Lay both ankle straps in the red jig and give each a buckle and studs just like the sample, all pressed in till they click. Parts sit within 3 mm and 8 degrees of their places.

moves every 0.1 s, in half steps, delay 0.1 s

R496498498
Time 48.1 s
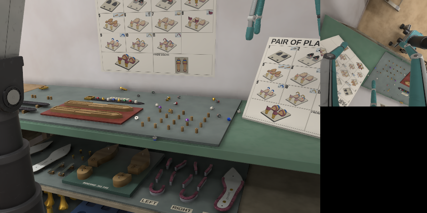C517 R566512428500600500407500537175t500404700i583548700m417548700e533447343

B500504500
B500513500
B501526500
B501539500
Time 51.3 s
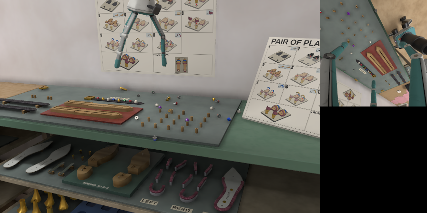C517 R474536493477596515403479486175t500404700i583548700m417548700e482461388

R257570644541426531500e526562630
R251554624541428529500e517552630
R252540598540432528500e508552626
R265528573536438526500e500548620
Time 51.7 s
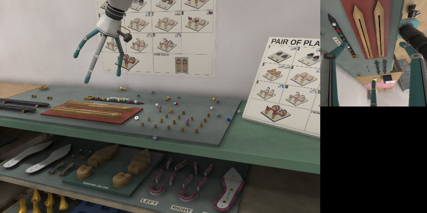C517 R434547516454587519423471444175t500404700i583548700m417548700e487473410

R287520550532444525500e495540607
R315510533529454523500e491528591
R349506518524464518500e489522573
R387500508518474513500e491516551
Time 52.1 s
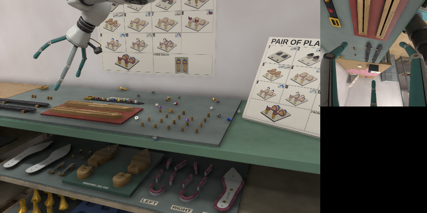C517 R400550524437576516448474419175t500404700i583548700m417548700e487480430

R428498503512482508500e494510530
R462498500
hold
hold
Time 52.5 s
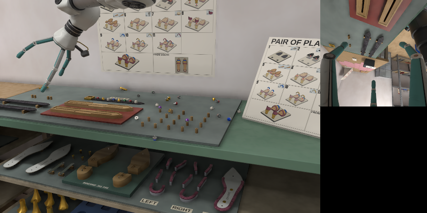C517 R388549525432572514457477412175t500404700i583548700m417548700e485482438

hold
R496498498
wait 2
R495496497
hold
R495496497
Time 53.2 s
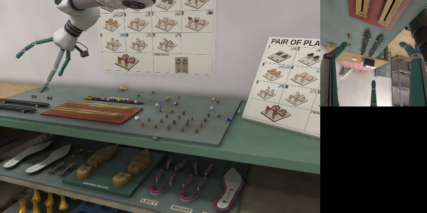C517 R388549524432572514457477412175t500404700i583548700m417548700e485482438

hold
hold
R484496506500498491500t500503500i497499500m503499500
R466496515499496479500t500509500i492496500m508496500
R433506532496494462500t500512500i490494500m510494500
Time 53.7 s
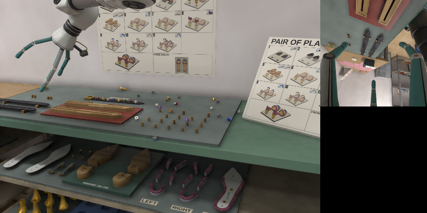C517 R387549525433573514457478412175t500406700i581547700m419547700e485482438

R407522546494492448500t500511500i491494500m509494500
R384542560494490439500t500511500i491494500m509494500e416506706
R376558564493490437500t500511500i490495500m510495500
R376572564493488437500t500511500i490495500m510495500
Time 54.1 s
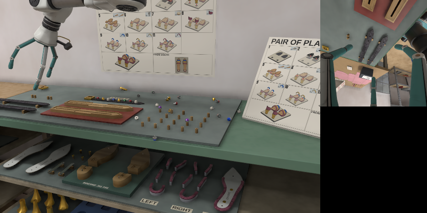C517 R374555531455589508457487411144t500422700i568539700m432539700e477483461

R379578561492488438500t500511500i490495500m510495500
R392580554494488444500t500511500i491494500m509494500
R407574544495490451500t500511500i491494500m509494500
R431560531496492462500t500511500i490494500m510494500
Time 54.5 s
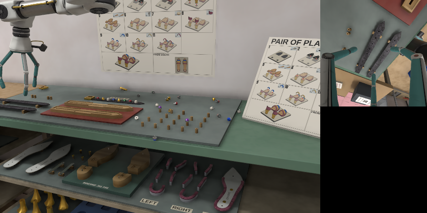C517 R358568541486599502461496408116t500436700i556532700m444532700e452484494

R455542518498496477500t500511500i490494500m510494500
R476524508499498488500t500511500i490494500m510494500
Rt500512500i490494500m510494500
Rt500512500i490494500m510494500
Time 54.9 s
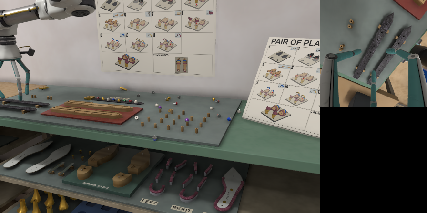C517 R351575544499600500463500407087t500451700i543525700m457525700e434486505

Rt500512500i489494500m511494500
Rt500511500i489494500m511494500
Rt500506499i493496499m507496499
Rt500522494i474485492m526485492
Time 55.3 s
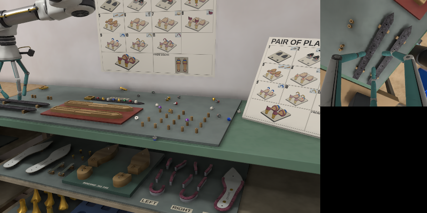C517 R351576544499600500463500407056t500466700i530517700m470517700e434486505

Rt500502500i498499500m502499500
Rt500514497i482490495m518490495
Rt500490503i512507504m488507504
hold
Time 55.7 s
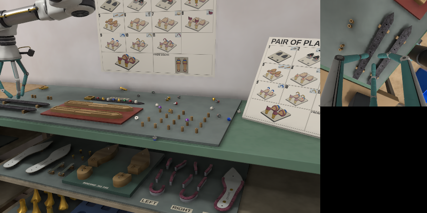C517 R351576544499600500463500407024t500479697i515509696m485509696e433486505

hold
hold
Rt500499500
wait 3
R498500499
R500500500
hold
hold
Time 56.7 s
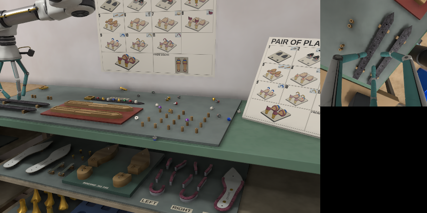C517 R351576544499600500463500407050t500469699i527516700m473516700e433486505

hold
R505496503
R511496505499500497500
R514504509
R513514506
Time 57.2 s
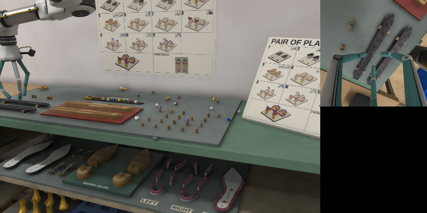C517 R352576544499600500463500407050t500469699i527516700m473516700e434486505

R507516503
hold
R500504500
hold
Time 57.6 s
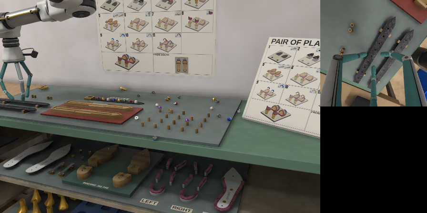C517 R354578545500600500463500407050t500469699i527516700m473516700e434487505

hold
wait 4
R498508499500502500500
R498518499
R496524498
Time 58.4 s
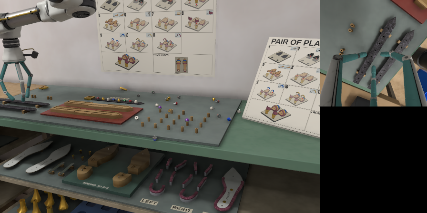C517 R354578546500600500463500407050t500469699i527516700m473516700e434487505

R496522500
R496514500
hold
hold
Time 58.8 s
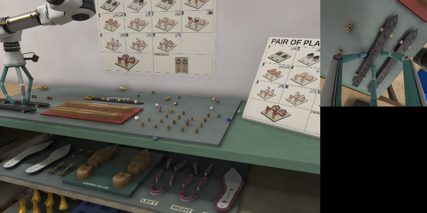C517 R354582546500600500462500407050t500469699i527516700m473516700e434489504

hold
Rt500503500i497498500m503498500
hold
hold
Rt500503500i497498500m503498500
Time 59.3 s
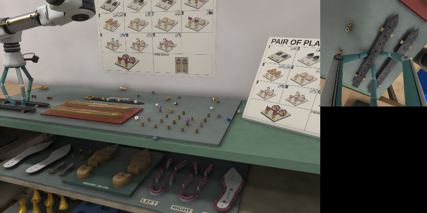C517 R354582546500600500462500407045t500471699i525514700m475514700e433489504

hold
Rt500503500i497499500m503499500
Rt500502500i497499500m503499500
Ri497499500m503498500
hold
Rt500502500i499499500
Rm502498500
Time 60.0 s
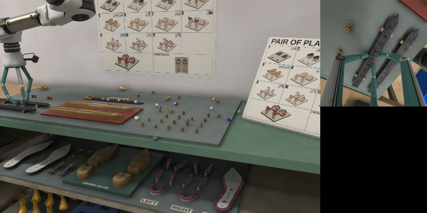C517 R354582546500600500462500407035t500475699i520512700m480512700e433489504

Rm502497499
Ri499498500
Rt500502500m502497499
R504492495t500503500i498497500
R517482493i498497499
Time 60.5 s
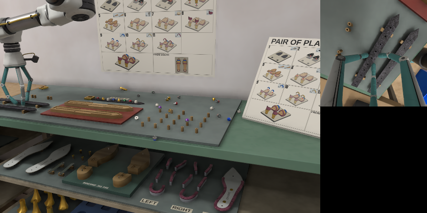C517 R354582546500600500462500407034t500475700i519511700m481511699e433489504

R547472485t500504499
R588466474e585466457
R625468463
R651474455
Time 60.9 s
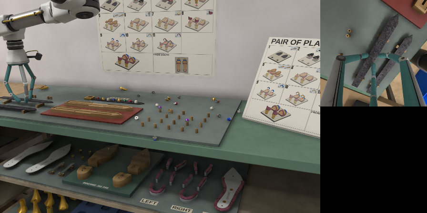C517 R361579544500600500462500407033t500475700i519511699m481511699e440487502

R661482452500500500500
R664488451
R665492449
R665494449e600472375
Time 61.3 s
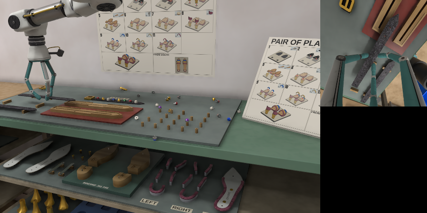C517 R386576537500600500462500407033t500475700i519511699m481511699e460482487

R667496450e592468371
R666498452
R656502453
R643506456
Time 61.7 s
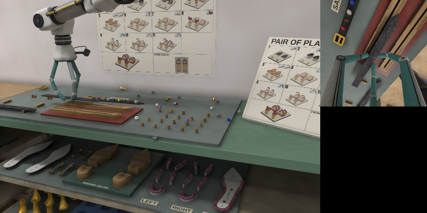C517 R413575530499600500462500407033t500475700i519511699m481511699e475477467

R618510464
R584512474
R550510484
hold
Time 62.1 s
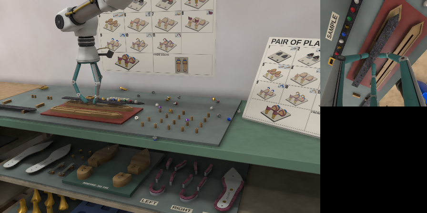C517 R434577524499600500462500407033t500475700i519511699m481511699e483476452

hold
hold
R498498499
hold
hold
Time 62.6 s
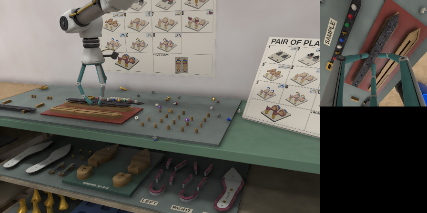C517 R437578523500600500462500407033t500475700i519511699m481511699e483476450

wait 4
R496498498502498501500
R496496498
hold
R496496498500500500500
hold
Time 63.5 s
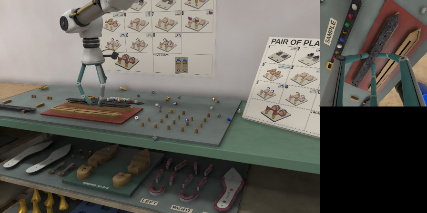C517 R437578523499600501463500407033t500475700i519511699m481511699e483476449

hold
R496500500
R496504500498500499500
R496506500
hold
R498502499
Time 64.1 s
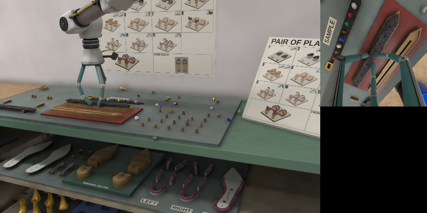C517 R437579523500600500463500407033t500475700i519511699m481511699e483476450

hold
hold
R496498498
hold
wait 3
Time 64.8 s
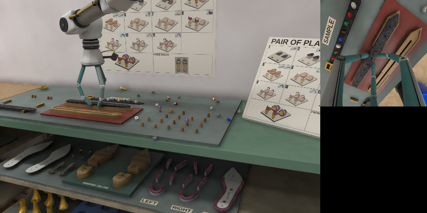C517 R437579523500600500463500407033t500475700i519511699m481511699e483476450

hold
R498498499
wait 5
Rt500497500i502501500m498501500
Ri502501499m498501499
hold
Rt500497500i503502500m497502500
Ri504502501m496502501
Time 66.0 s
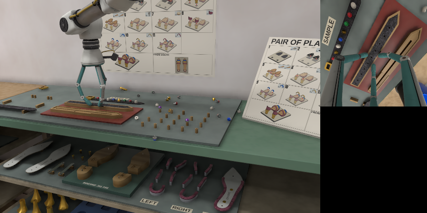C517 R437579523500600500463500407038t500472700i520512699m479512699e483476450

Rt500497500i504502501m496502501
Rt500497499
Rm499501500
Rt500497500
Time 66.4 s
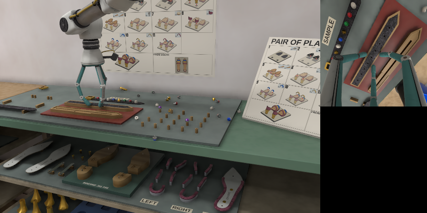C517 R437579523500600500463500407046t500468699i524514700m475514700e483476450

Rt500497500
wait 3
R487488498t500502500i503502500m498501500
R473476500t500504500
R436468504e493486528
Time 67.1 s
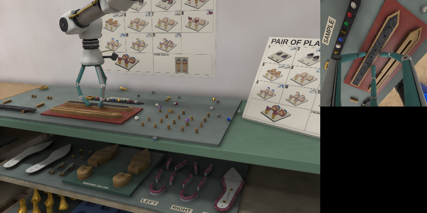C517 R436579523500600500463500407050t500466699i526515700m474515700e483476450

R399464507
R366468511
R348474511
R341480512500502500500
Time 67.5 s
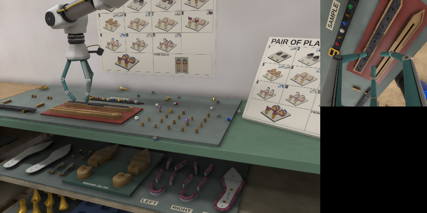C517 R421574524500600500463500407050t500468699i527516700m473515700e480475458

R337486510
R339488511
R337490510e422518606
R337492510
